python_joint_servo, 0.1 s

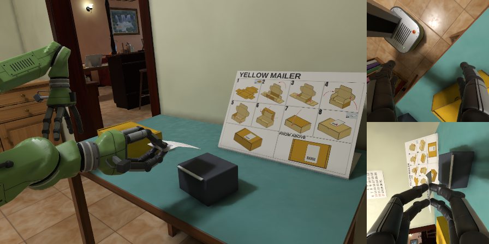R joints -10 -44 41 94 113 25 56, 533 -203 157, 97 -15 -17, -17 3 -99, 0, tips 18 -6 145, 18 8 146, -18 10 147, -18 -3 144. L joints 7 -13 81 36 125 150 -27, 472 209 127, -16 -12 -98, 76 62 -20, 126, tips 18 74 147, 18 -74 147, -18 -74 146, -18 74 147. Torso joints 720. Base. Camera 177 -658 388, 67 68 -29, 70 -71 -8
right.servo_j([-0.180, -0.772, 0.709, 1.637, 1.965, 0.432, 0.983])
right.gripper.move(0.000)
right.move_thumb(0.018, -0.006, 0.145)
right.move_index(0.018, 0.008, 0.146)
right.move_middle(-0.018, 0.010, 0.147)
right.move_ring(-0.018, -0.003, 0.144)
left.servo_j([0.115, -0.229, 1.417, 0.623, 2.181, 2.620, -0.472])
left.gripper.move(0.126)
left.move_thumb(0.018, 0.074, 0.147)
left.move_index(0.018, -0.074, 0.147)
left.move_middle(-0.018, -0.074, 0.146)
left.move_ring(-0.018, 0.074, 0.147)
torso.move(0.720)
base.move(0.000, 0.000, 0.000)

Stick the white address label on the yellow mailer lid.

right.servo_j([-0.182, -0.771, 0.708, 1.638, 1.962, 0.435, 0.984])
right.move_thumb(0.020, -0.009, 0.147)
right.move_index(0.018, 0.003, 0.144)
right.move_middle(-0.018, 0.004, 0.144)
right.move_ring(-0.018, -0.012, 0.149)
left.servo_j([0.116, -0.228, 1.416, 0.622, 2.182, 2.621, -0.473])
left.move_index(0.018, -0.075, 0.147)
base.move(0.023, 0.043, 0.001)
